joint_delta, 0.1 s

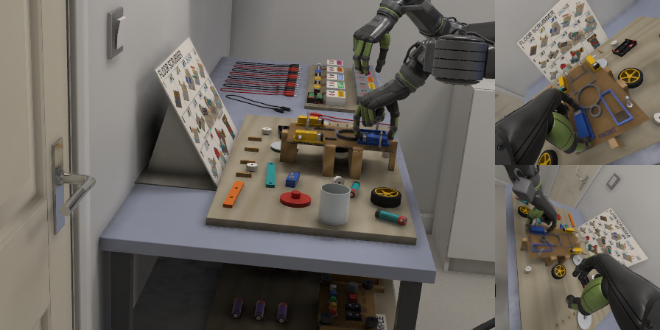R joints 62 56 -40 115 83 -83 6, 453 -208 1043, 0 0 -100, 71 70 0, 37, tips 15 21 124, 24 73 125, 6 73 125, -10 40 66, -22 39 60. L joints 95 27 -101 119 53 -83 100, 446 37 940, -1 -3 -100, -100 -3 1, 42, tips 15 -8 125, 15 -86 125, 6 -45 63, -10 -43 56, -22 -42 51. Torso joints 408. Base. Camera 598 1779 1453, 8 -94 -34, -99 -10 6

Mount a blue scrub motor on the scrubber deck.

R499501500501500501500499t500500500i500500500m500500500r500500500l500500500 L516501499503515502500506t501505500i500495500m500500500r500501500l501501501
